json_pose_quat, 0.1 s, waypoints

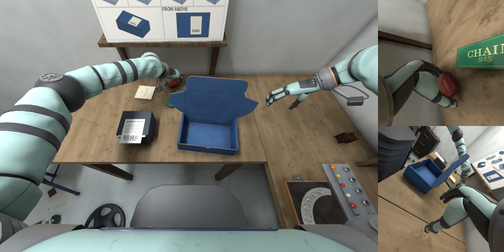R 443 -327 138, 1 8 -100, 18 98 8, 70, tips 13 -2 105, 18 80 105, 3 81 105. L 685 80 25, 38 18 -91, -43 90 0, 71, tips 12 3 105, 18 -81 105, 3 -81 106. Base. Head 0 52. Camera 141 -2 515, 50 0 -87, 0 -100 0
{"right": {"position": [0.443, -0.327, 0.138], "rotation": [0.004, 0.091, 0.995, 0.041], "gripper": 0.070, "thumb": [0.013, -0.002, 0.105], "index": [0.018, 0.080, 0.105], "middle": [0.003, 0.081, 0.105]}, "left": {"position": [0.685, 0.080, 0.025], "rotation": [0.208, -0.216, 0.953, 0.048], "gripper": 0.071, "thumb": [0.012, 0.003, 0.105], "index": [0.018, -0.081, 0.105], "middle": [0.003, -0.081, 0.106]}, "base": [0.000, 0.000, 0.000], "head": [0.001, 0.906]}

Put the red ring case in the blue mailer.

{"right": {"position": [0.443, -0.326, 0.137], "gripper": 0.069, "thumb": [0.013, -0.001, 0.105]}, "left": {"position": [0.689, 0.082, 0.018], "rotation": [0.208, -0.217, 0.953, 0.048]}, "head": [-0.004, 0.907]}
